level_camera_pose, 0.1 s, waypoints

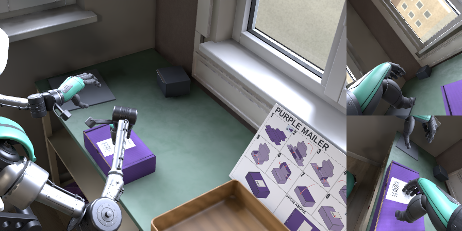R -138 1047 1135, 2 100 -9, -23 9 97, 56, tips 15 11 124, 21 82 125, 4 82 125, -12 83 122, -27 85 110. L -247 965 1315, 46 70 55, -44 72 -54, 70, tips 15 -4 124, 21 -89 125, 4 -89 125, -13 -89 121, -27 -90 109. Base. Camera 1141, 3 62 78, 100 -5 0
R465762534502600491477509597056t500500500i500500500m500500500r500500500l500500500 L438741579546570555456572446070t500500500i500500500m500500500r500500500l500500500 B500500500

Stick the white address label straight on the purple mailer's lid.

R465763534502599490477510597058i499500500m500503501 L438742579545570554456571445070t500499500i501501500l500498500
